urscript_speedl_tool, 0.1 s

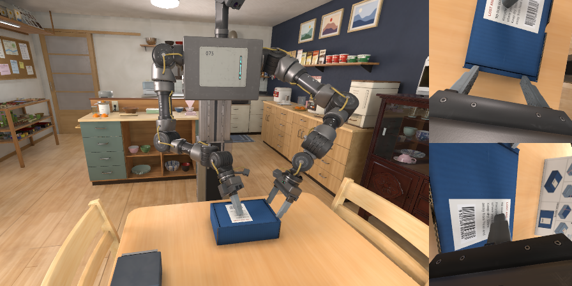R 103 490 683, 33 74 -59, 37 -68 -64, 0. L 243 495 722, -43 90 -8, -17 0 99, 84. Base. Camera 1290, 1 31 95, 100 -2 0

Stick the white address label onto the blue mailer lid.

speedl(in_tool([0.038, -0.085, -0.070, 0.00, 0.00, 0.00]), a=5) # right
rq_move(255) # right
speedl(in_tool([0.000, 0.000, 0.000, 0.00, 0.00, 0.00]), a=5) # left
rq_move(59) # left
set_base([0.000, 0.000, 0.00])
